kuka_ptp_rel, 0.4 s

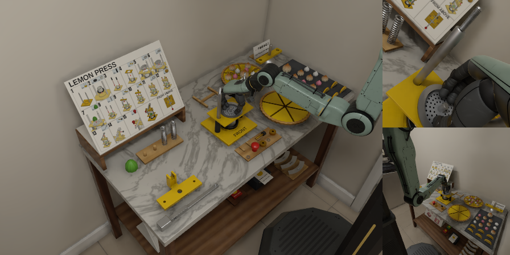R joints -12 -3 103 -1 -60 -1, 561 120 112, 6 -1 -100, 97 22 6, 34, tips 20 28 148, 31 81 150, 9 80 150, -13 49 79. Torso joints 784. Base. Camera -173 969 1116, 54 -46 -71, -66 -75 -1

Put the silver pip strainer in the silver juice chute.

PTP_REL {A1 -0.10, A2 0.21, A3 2.16, A4 -0.05, A5 -2.35, A6 0.05}
GRIP(24.5)
SET_thumb({thumb_x 0.1, thumb_y 3.5, thumb_z -0.3})
SET_index({index_x 0.3, index_y -1.7, index_z 0.0})
SET_ring({ring_x 0.0, ring_y 0.1, ring_z -4.3})
